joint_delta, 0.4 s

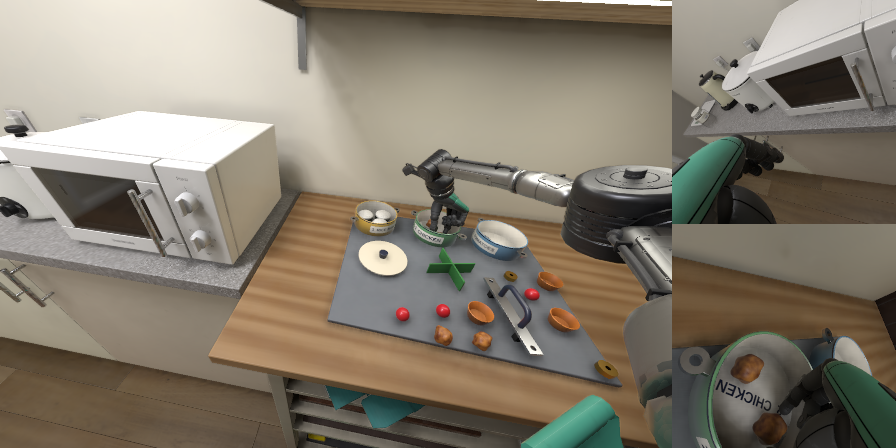R joints 106 55 -114 60 73 -87 86, 541 -545 45, -23 11 -97, 9 -99 -13, 20, tips 14 23 125, 15 71 125, 7 43 74, -10 40 66, -21 39 59. L joints 100 84 -53 124 84 -97 46, 419 331 313, 0 0 -100, -98 -17 0, 96, tips 15 12 123, 21 -106 124, 4 -106 125, -13 -107 122, -28 -104 102. Torso joints 225. Base. Camera 151 -34 460, 74 -32 -59, -36 -93 5

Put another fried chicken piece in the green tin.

R559513527513485429465501i500500500m500500500r500500499l500500500 L500499500500499500500500 B500500500
